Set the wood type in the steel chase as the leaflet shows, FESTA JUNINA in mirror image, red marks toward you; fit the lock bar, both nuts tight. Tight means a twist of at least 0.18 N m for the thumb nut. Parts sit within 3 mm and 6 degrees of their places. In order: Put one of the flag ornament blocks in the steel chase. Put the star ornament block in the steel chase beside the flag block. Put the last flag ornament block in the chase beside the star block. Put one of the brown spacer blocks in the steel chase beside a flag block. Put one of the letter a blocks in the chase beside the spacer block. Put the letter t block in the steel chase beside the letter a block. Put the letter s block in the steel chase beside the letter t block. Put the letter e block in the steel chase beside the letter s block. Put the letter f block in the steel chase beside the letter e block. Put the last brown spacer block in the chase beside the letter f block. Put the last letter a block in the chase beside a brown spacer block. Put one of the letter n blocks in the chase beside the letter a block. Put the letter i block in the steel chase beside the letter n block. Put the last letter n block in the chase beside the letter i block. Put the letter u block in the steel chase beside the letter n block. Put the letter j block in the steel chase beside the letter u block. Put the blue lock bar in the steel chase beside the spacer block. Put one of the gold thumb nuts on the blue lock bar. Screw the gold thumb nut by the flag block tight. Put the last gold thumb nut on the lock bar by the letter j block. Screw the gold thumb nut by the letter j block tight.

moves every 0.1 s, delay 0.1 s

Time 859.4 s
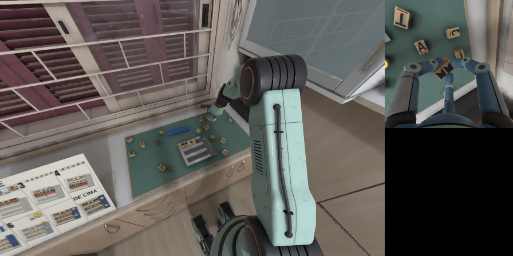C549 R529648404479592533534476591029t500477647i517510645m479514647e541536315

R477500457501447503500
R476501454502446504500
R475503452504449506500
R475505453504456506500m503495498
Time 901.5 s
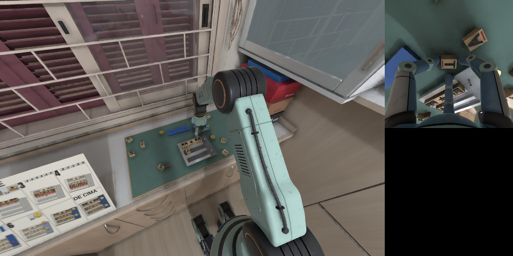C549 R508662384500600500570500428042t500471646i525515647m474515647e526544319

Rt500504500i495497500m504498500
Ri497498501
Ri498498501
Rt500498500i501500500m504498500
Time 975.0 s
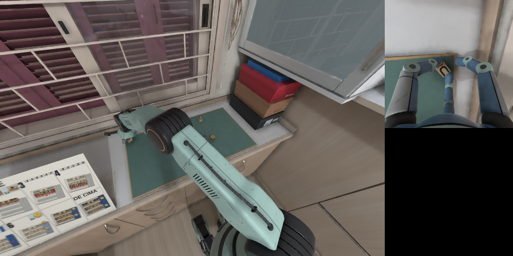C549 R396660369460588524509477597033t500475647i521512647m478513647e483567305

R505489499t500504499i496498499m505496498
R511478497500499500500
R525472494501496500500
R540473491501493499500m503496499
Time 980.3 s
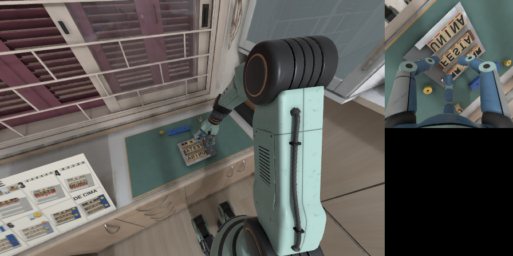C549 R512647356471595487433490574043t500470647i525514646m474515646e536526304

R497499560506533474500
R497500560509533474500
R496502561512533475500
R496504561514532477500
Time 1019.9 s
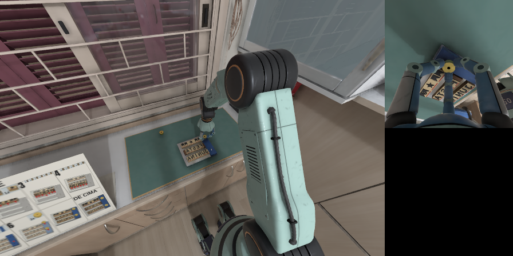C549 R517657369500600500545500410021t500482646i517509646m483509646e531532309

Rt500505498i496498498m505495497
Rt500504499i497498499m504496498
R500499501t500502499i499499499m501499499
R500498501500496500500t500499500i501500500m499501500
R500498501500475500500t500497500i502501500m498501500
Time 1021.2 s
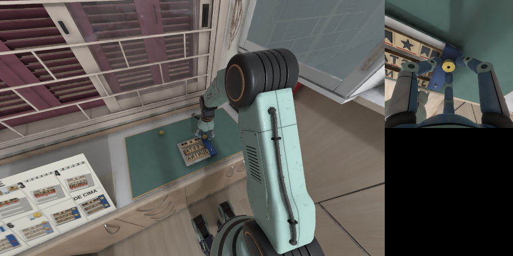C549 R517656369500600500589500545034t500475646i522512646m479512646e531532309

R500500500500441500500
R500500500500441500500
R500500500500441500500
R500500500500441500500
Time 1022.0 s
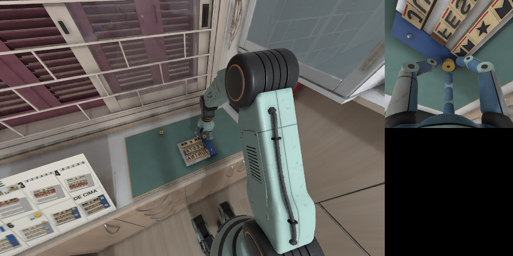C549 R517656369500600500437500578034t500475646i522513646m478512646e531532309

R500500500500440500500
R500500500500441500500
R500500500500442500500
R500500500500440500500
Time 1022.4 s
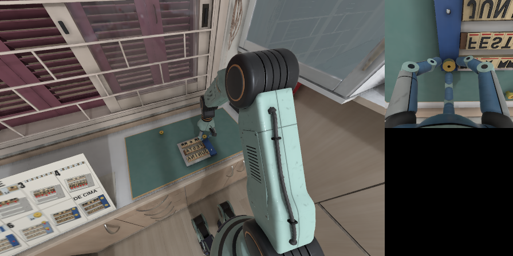C549 R517656369499600500400499500034t500475646i522513646m478512646e531532309

R500500499500441500500
R500500499501442500500
R500500500501440500500
R500501500500441500500
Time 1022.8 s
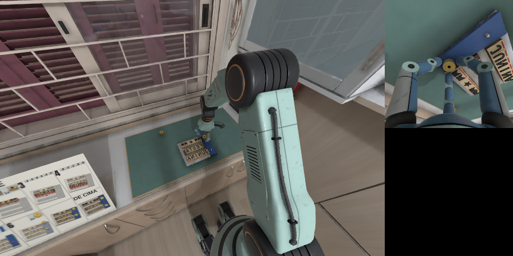C549 R517656369499600500438499422034t500475646i522513646m478512646e531532309

R500502500500445500500
R500502500500465500500
hold
hold
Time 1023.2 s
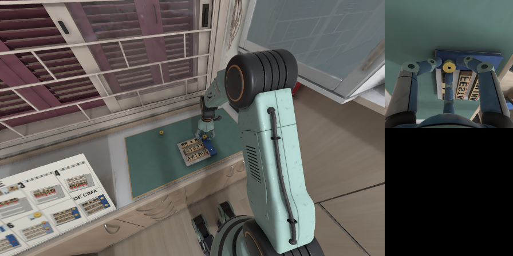C549 R517657369500600499497499400034t500475646i522513646m478512646e531532309

hold
Rt500510500i491495500m509495500
Rt500502500i496498499m503498499
Rt500502500i497498500m502499500
Rt500499500i499500500m500500501
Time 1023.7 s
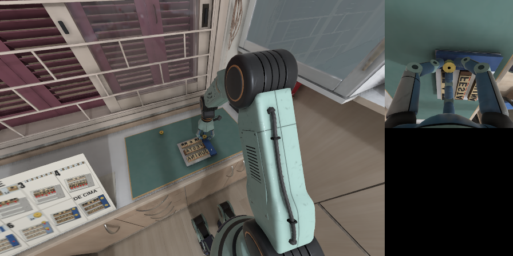C549 R517657369500600499497499400025t500479646i518510646m482510646e531532309

Rt500505499i495497498m505497499
Rt500508497i491495496m509495496
Rt500508497i490494495m510495495
Rt500505498i492496497m507496497
R500500500500513500500
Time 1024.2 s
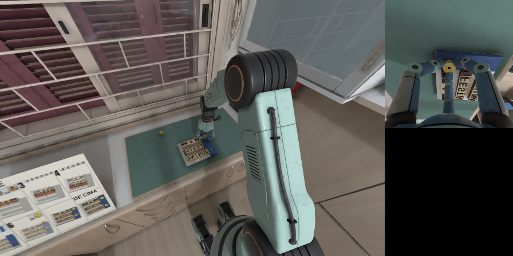C549 R517657369500600499497499400021t500481646i516509646m484509646e531532309

R500500500500537500500
R500500499500553500500t500505498i492496496
R500500499500559500500t500506498i491496496m507495496
R500500500500559500500i490496496m508495496
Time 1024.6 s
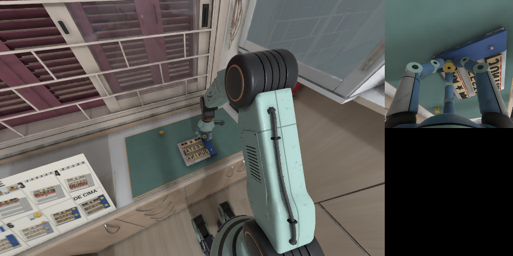C549 R517657369500600500442499419021t500481646i516508646m484510646e531532309

R500500500500558500500t500508497i489496495m509494495
R500500500500558500500
R500499500499559500500
R500499500499559500500
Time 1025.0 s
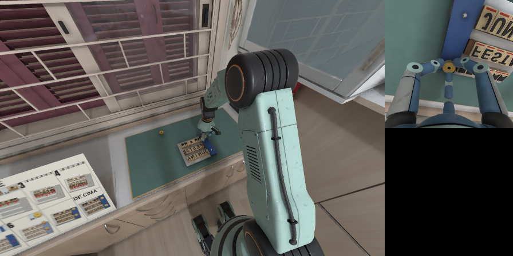C549 R517657369500600500400500494021t500481646i516509646m484509646e531532309

R500500500500559500500
R500500500500559500500
R500499500500559500500
R500499501500559500500
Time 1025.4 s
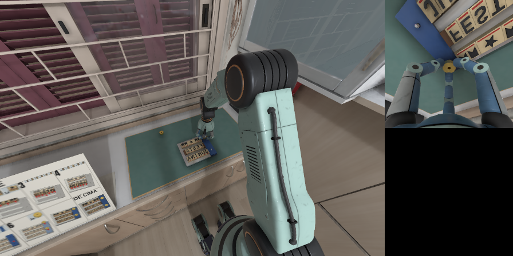C549 R517657369500600500433500574021t500482646i516509646m484509646e531532309

R500500501500558500500
R500500500500560500500
R500499500500559500500
R500499501500560500500
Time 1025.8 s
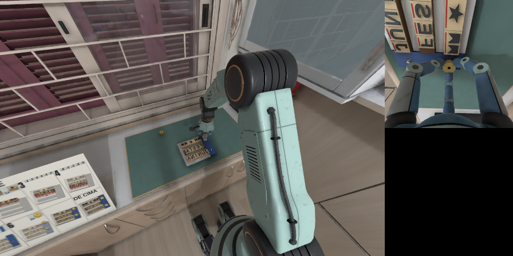C549 R517657369500600500515500599021t500481646i516509646m484509646e531532309

R500500501500560500500
R500500500500558500500
R501499500500558500500
R501499500500559500500
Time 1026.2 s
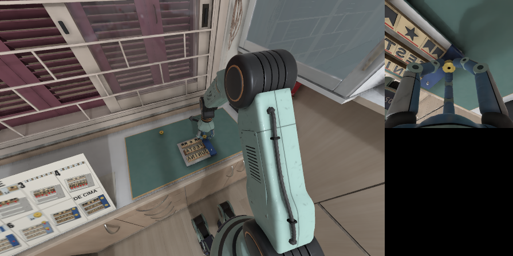C549 R517657369500600499587500550021t500481646i516509646m484509646e531532309

R500500500500559500500
R500499500500559500500
R500499500500559500500
R500500500500559500500
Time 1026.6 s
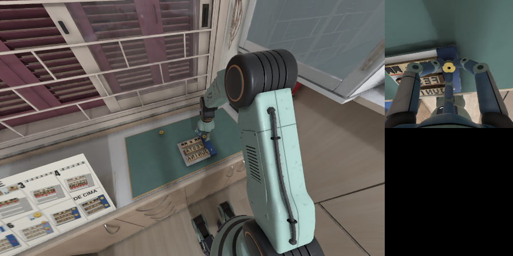C549 R517657369500600500597500474021t500481646i516509646m484509646e531532309

R500499500500559500500
R500499500500546500500
R500499500500521499500
hold
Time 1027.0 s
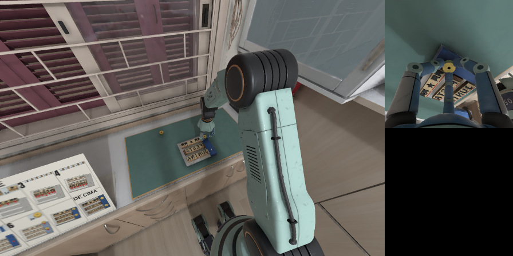C549 R517657369500600500544500410021t500481646i516509646m484509646e531532309

R500499500500500500500t500508496i489497495
hold
hold
hold
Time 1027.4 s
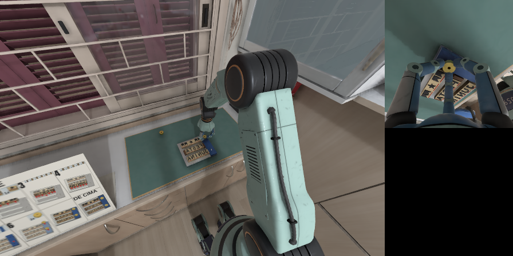C549 R517657369500600500543500410021t500482646i516509646m484509646e531532309

R500499499
hold
R500498499
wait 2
R500497500t500506498i492497497m507496497
R500496500500496500500t500502499i497499499m502499499
R500496500500477500500t500499500i501500500m499500500
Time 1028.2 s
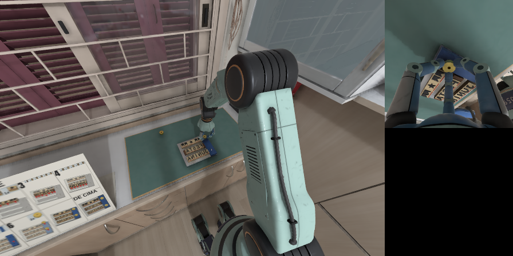C549 R517657369500600500544500410022t500481646i516510646m483509646e531532309

R500497500500456500500t500497500i503501500m497502500
R500499500500445500500t500495500i504502500m497503500
R500500500500443500500t500496500
R500500500500444500500i503501500
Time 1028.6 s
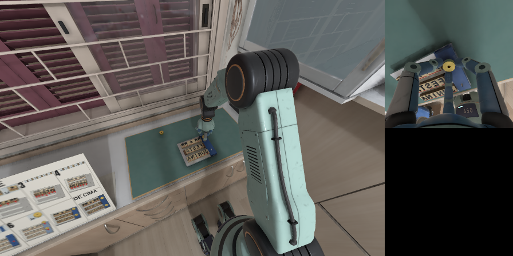C549 R517656369500600500590500456029t500477646i519511646m480511646e531532309

R500500499500444500500t500498500i502501500m498501500
R500500500500443500500i502501500
R500500500500444500500
R500500500500444500500
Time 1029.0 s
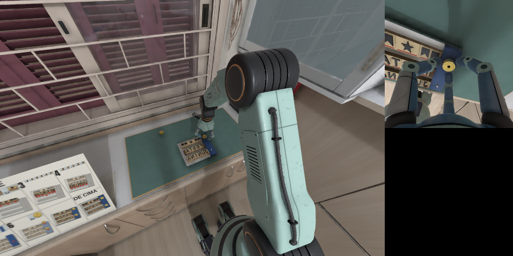C549 R517656369500600500596500529033t500475646i521512647m478512646e531531309

R500500500500444500500
R500500500500443500500
R500500500500443500500
R500500500500443500500
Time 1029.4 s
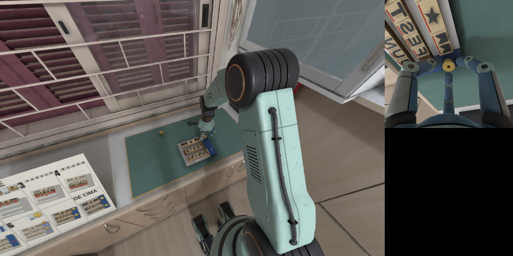C549 R517656369500600500531500595035t500475646i522513647m478512646e531531308

R500500500500443500500
R500500500500444500500
R500500500500445500500
R500500500500444500500
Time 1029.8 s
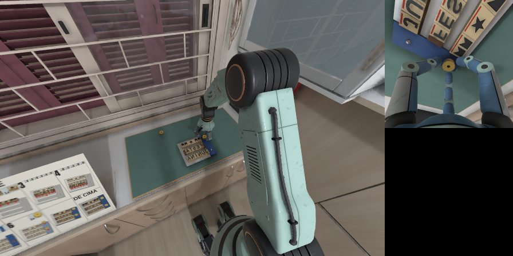C549 R517656369500600500448500586035t500475646i522513647m478512646e531531308

R500500500500443500500
R500500500500443500500
R500500500500444500500
R500500500500444500500
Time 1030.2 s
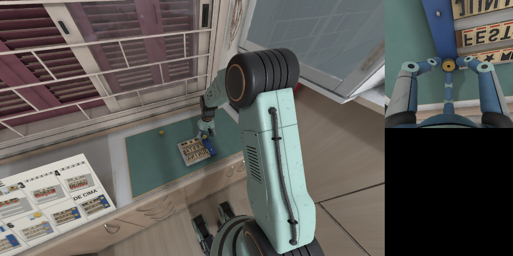C549 R517656369500600500401500516035t500475646i522513647m478512646e531532309

R500500500500444500500
R500500500501442500500
R500501500501444500500
R500502500500445500500
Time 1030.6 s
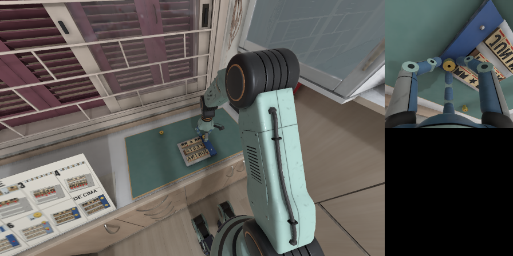C549 R517656369500600500423500436035t500475646i522513647m478512646e531532309

R500502500500448500500
R500502500500467500500
hold
R500500500
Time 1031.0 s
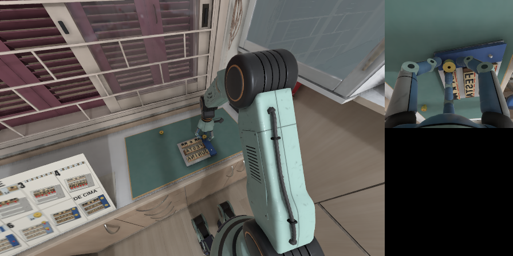C549 R517656369500600499472499404035t500475646i522513647m478512646e531532309

R500500500500500500500
hold
Rt500505500i495497500m505497500
Rt500503500i498499499m502499499
Rt500505498i493496497m507496497
Rt500504500i496497500m504498500
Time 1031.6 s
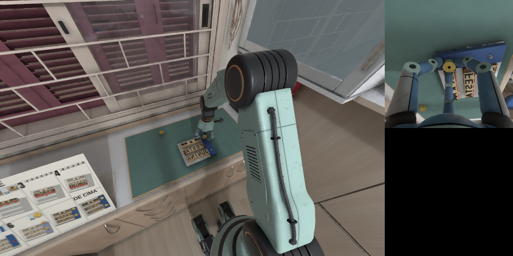C549 R517657369500600499474499404029t500478646i519511647m480511646e531532309

Rt500503501i498499501m502499501
Rt500497501i502501501m498502501
R500500500t500502498i495497497m505498497
Rt500508496i489493494m511494494
R500500500500504500500t500514494i483490491m517490491
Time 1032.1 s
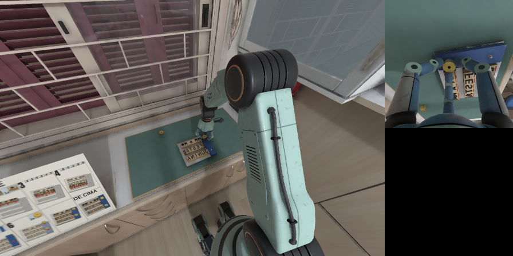C549 R517656369500600499474499404025t500479646i518510646m483510646e531532309

R500500500500523500500t500510496i486492493m513493494
R500499499500544500500
R501499499500553500500t500510496i485492493m513493494
R500499499500555500500t500511495i484492492m515492492
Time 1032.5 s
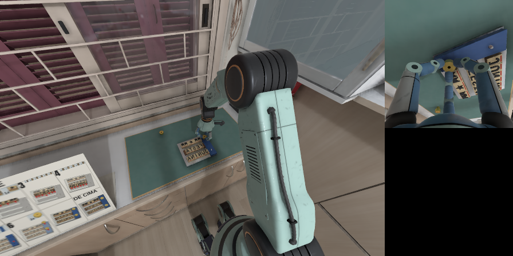C549 R517657369500600500442499418020t500481645i516509645m485509645e531532309

R500499499500556500500
R500500500500556500500
R500499500499555500500
R500499500499556500500
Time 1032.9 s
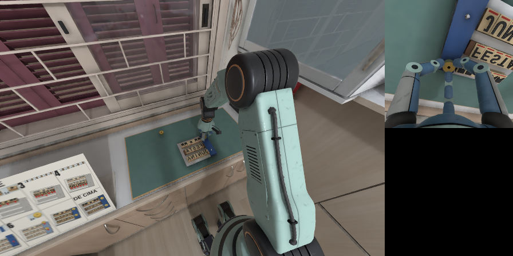C549 R517657369500600500401500487020t500481645i516509645m484508645e531532309

R500500499500556500500
R500499499500556500500
R500499500500555500500
R500500500500555500500
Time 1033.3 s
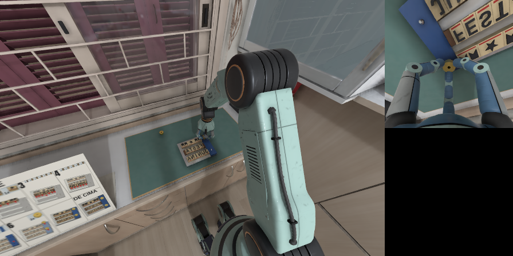C549 R517657369500600500425500566020t500481645i516509646m484509645e531532309

R500499500500555500500
R500499500500555500500
R500499500500554500500
R499499500500555500500i483495491m514490492
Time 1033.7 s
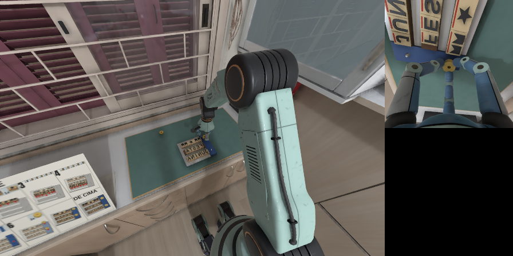C549 R517657369500600500499500600020t500481645i517507646m485510645e531532309

R500499500500556500500t500509497i484499494m510489494
R500499500500555500500t500506498i486502495m507489495
R500499500500556500500i485503495m507487495
R501500500500556500500t500508496i482503493m508484493
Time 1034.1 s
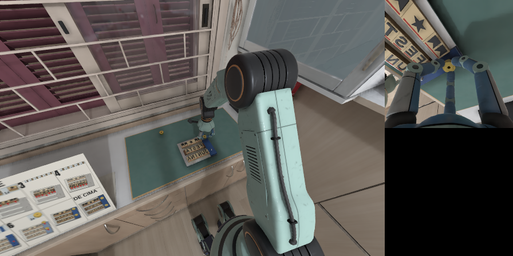C549 R517657369500600500573500569020t500482645i518504645m487513645e531532309

R501500499500556500500t500510495i481502492m508481492
R500500498500553500500t500513494i485498493m507480492
R499500497500533500500m505477492
Ri485501494m503475492
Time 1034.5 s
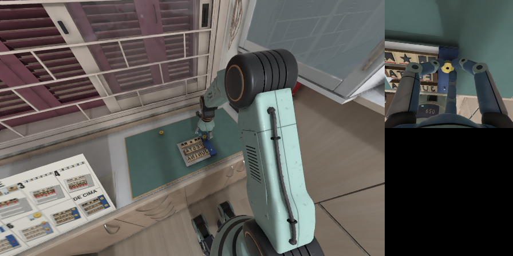C549 R517657369500600500600500494019t500481646i514506644m491516644e531532309

hold
R498500498500501500500i489498495m501476493
hold
Rt501513494i491496496
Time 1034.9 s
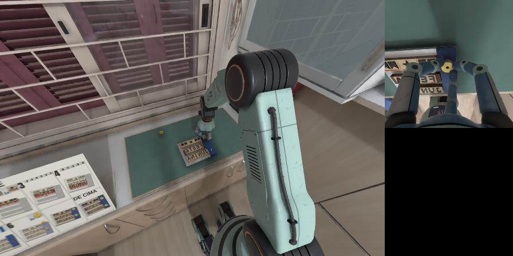C549 R518656369500600500599500484018t500480646i511510644m493515644e531532309

R498500498499503500500
R498500498499519500500
R498501498500534500500t501514493i490496495m500477494
R498502499500525501500
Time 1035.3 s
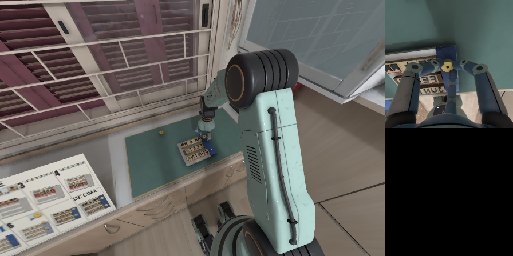C549 R518656369500600500596500471018t500480646i513509645m492513643e531532309

R498502500500510501500t501514493i486497493m500480495
hold
hold
R499501500t501511495i489497496m502487497
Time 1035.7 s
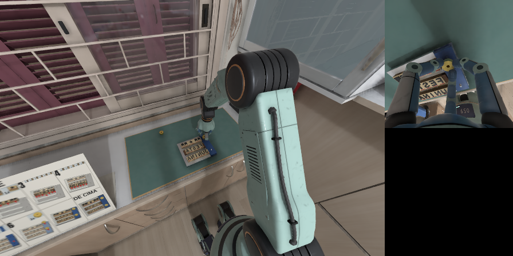C549 R517656369500600500587500451019t500480646i515508645m493513643e531532309

R499499500t500504499i496499499m501496499
R499493500t500499500i501501500m499500500
R497487500500499500500t500496500i503502500m497501500
R487483502500494500500t500493500i506503500m496503500
R475482505500485500500t500494500i508504501m490502502
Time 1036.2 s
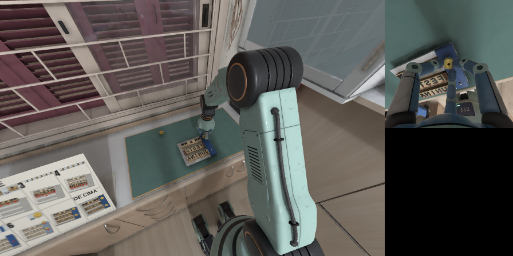C549 R517653369500600500587500451020t500479646i515508645m492513643e531530307

R462486508500470500500t500496500i506504501m489500502
R453491509500457500500i504503501m490499502
R450496509500450500500m493499502
R454499509500449500500
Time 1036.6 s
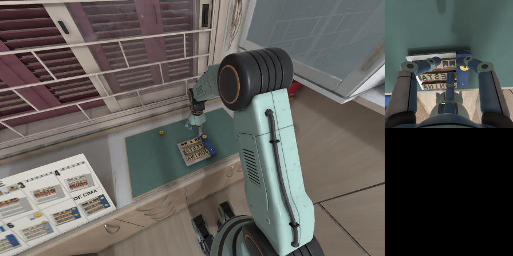C549 R501647372500600500600500492035t500473646i522513646m481514645e525531307

R457500508500449501500i501501501
R459500508500448501500m499500500
R460500508500448501500i501500500m499500500
R459500508500448501500
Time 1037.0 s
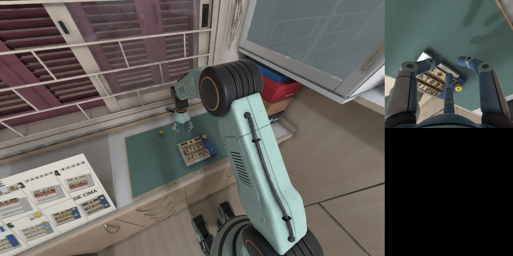C549 R482646375500600500577500564038t500473646i523514647m477514647e517538310

R457501508500448501500
R455503508500449500500
R455510508501452500500
R457516508501457501500
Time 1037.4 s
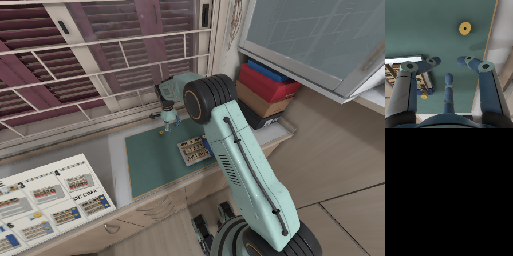C549 R464647379500600499509501600038t500473646i524513646m477514647e507548313

R467518507500471501500
R477517505500482501500
R489510502500492501500
R497503500
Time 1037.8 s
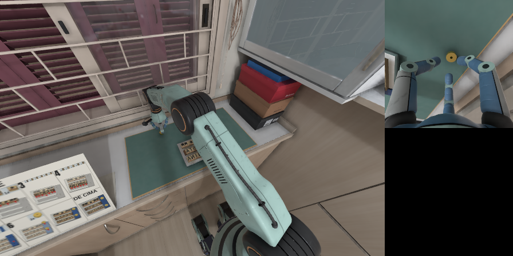C549 R448654381500600499462501592038t500473646i524513646m477514647e499562316

hold
hold
hold
hold
R500500501
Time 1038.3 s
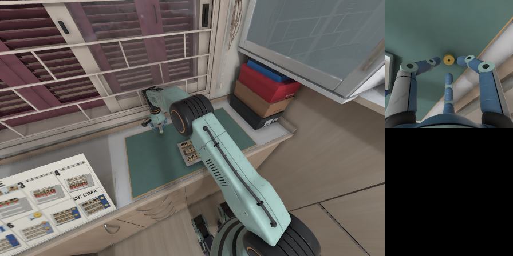C549 R448655381500600499460500592038t500473646i524513646m477514647e498563317

hold
R500501501
hold
hold
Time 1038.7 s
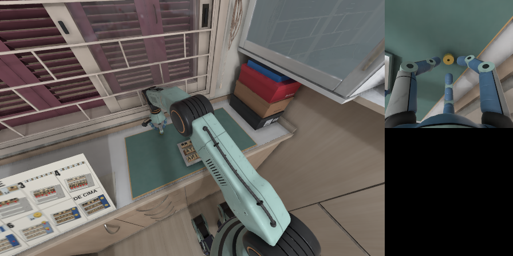C549 R448655382500600499460500592038t500473646i524513646m477514647e498564317

hold
R500502499500513500500
R499505498500524500500
R499509499500518500500
R500512500
